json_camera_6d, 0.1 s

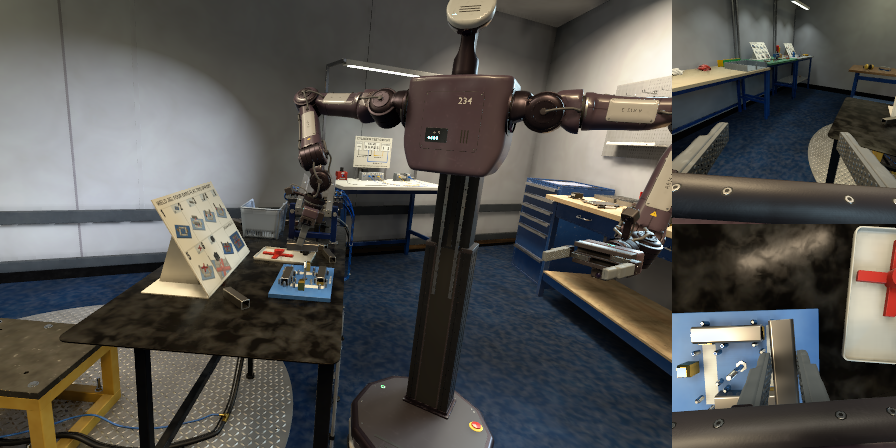R -115 54 1222, -33 92 22, -1 -24 97, 25. L 474 79 739, -91 10 -40, -42 -20 89, 110. Base. Camera 462, 7 -97 -23
{"right": {"position": [-0.115, 0.054, 1.222], "rotation": [-0.945, -0.315, -0.091, -0.015, -0.235, 0.972], "gripper": 0.025}, "left": {"position": [0.474, 0.079, 0.739], "rotation": [-0.014, -0.975, -0.221, -0.415, -0.195, 0.888], "gripper": 0.110}, "base": [0.000, 0.000, 0.000]}

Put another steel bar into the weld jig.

{"right": {"position": [-0.113, 0.093, 1.211], "rotation": [-0.944, -0.326, -0.042, 0.038, -0.233, 0.972], "gripper": 0.000}, "left": {"position": [0.474, 0.079, 0.739], "rotation": [-0.012, -0.975, -0.220, -0.415, -0.195, 0.889], "gripper": 0.110}, "base": [0.000, 0.000, 0.000]}
